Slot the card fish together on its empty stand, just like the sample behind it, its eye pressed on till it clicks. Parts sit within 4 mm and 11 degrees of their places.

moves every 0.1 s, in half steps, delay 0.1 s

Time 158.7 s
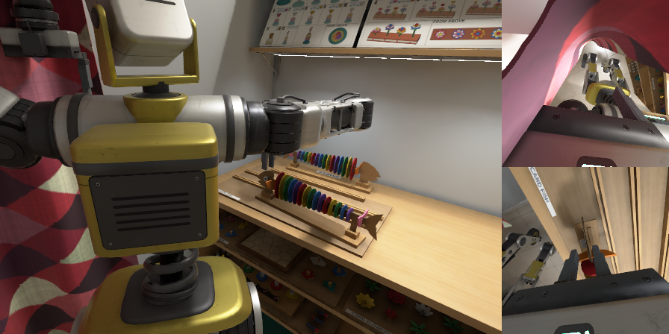C523 R517597477500600500569500572027e569534427 L400526387500600501598500522110e356481331

R500552500
R500544500
R500530500
R500516500
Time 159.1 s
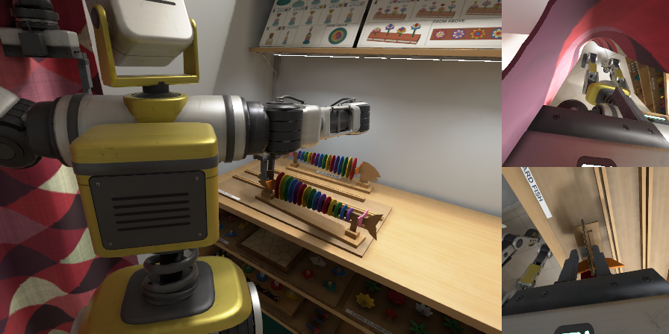C523 R517607477500600500569500572027e568537428 L400526387500600501598500522110e356481331

R500508500
hold
hold
R500500500500500500473
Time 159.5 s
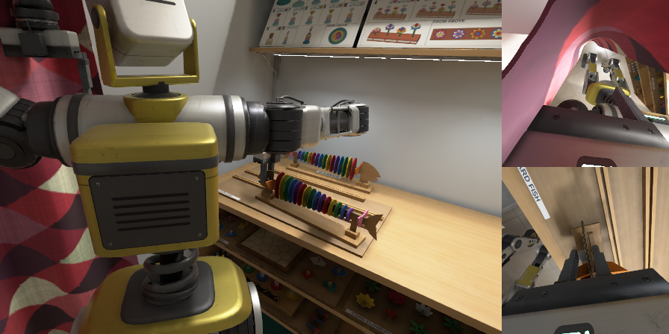C523 R517609477500600500569500572027e568538428 L400526387500600501598500522110e356481331

hold
hold
hold
hold
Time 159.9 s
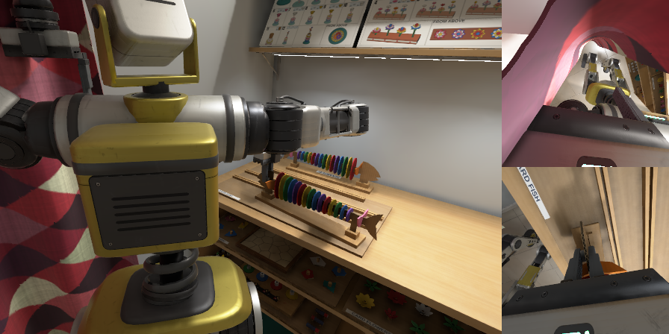C523 R517609477500600500569500572013e568538428 L400526387500600501598500522110e356481331

hold
hold
hold
hold
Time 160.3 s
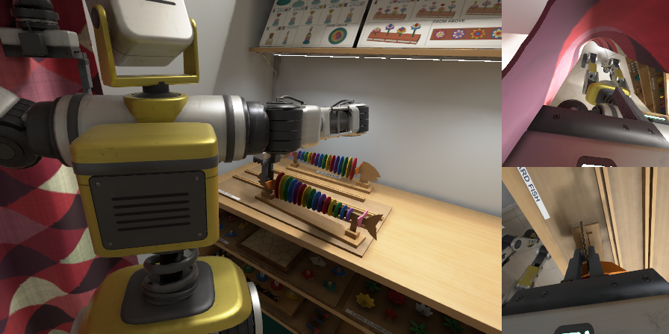C523 R517609477500600500569500572013e568538428 L400526387500600501598500522110e356481331

hold
hold
hold
hold
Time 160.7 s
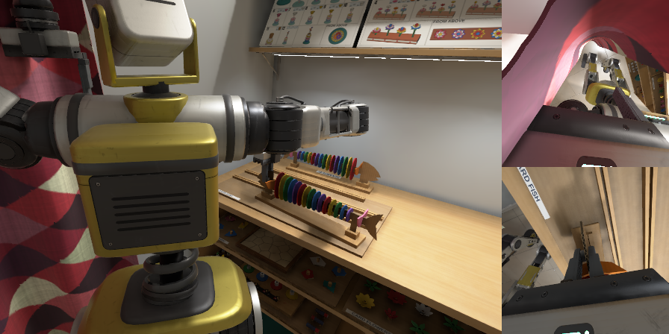C523 R517609477500600500569500572013e568538428 L400526387500600501598500522110e356481331

hold
hold
hold
hold
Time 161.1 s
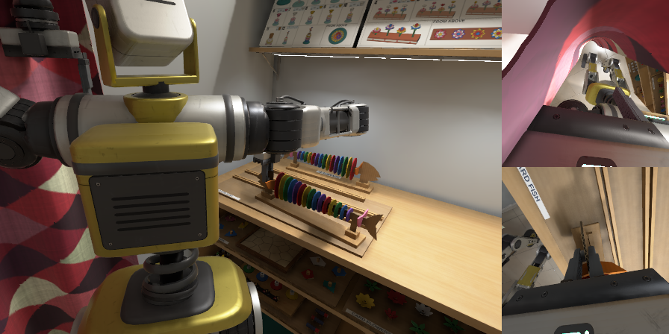C523 R517609477500600500569500572013e568538428 L400526387500600501598500522110e356481331

hold
hold
hold
hold
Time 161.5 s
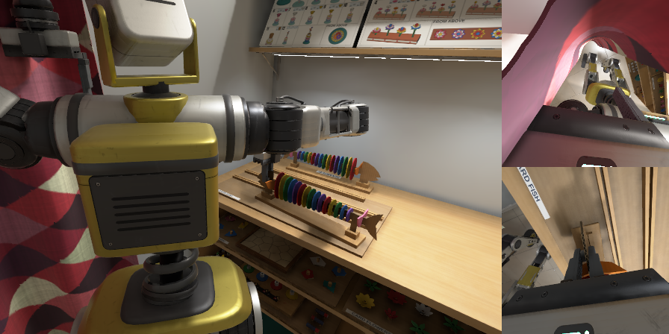C523 R517609477500600500569500572013e568538428 L400526387500600501598500522110e356481331

hold
hold
hold
hold
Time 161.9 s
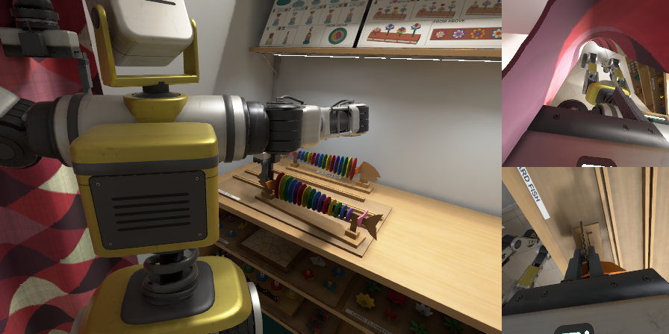C523 R517609477500600500569500572013e568538428 L400526387500600501598500522110e356481331

hold
hold
hold
hold
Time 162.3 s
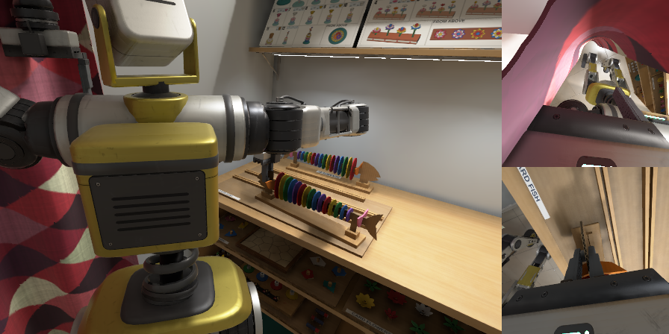C523 R517609477500600500569500572013e568538428 L400526387500600501598500522110e356481331

hold
hold
hold
hold
hold
